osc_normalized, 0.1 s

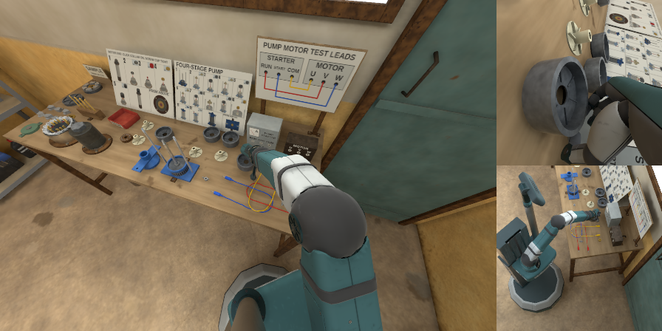R 159 694 25, 49 28 -83, -49 87 0, 14, tips 17 26 107, 17 68 108, 6 43 74. Base. Head 70 56. Camera -36 240 667, 19 52 -83, 94 -34 0

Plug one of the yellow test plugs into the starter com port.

[-0.010, -0.008, 0.005, 0.000, 0.000, 0.000, 0.70, 0.000, 0.000, 0.000, 0.000, 0.000, 0.000, 0.000, 0.000, 0.000, 0.000, 0.000, 0.000, 0.000, 0.000]
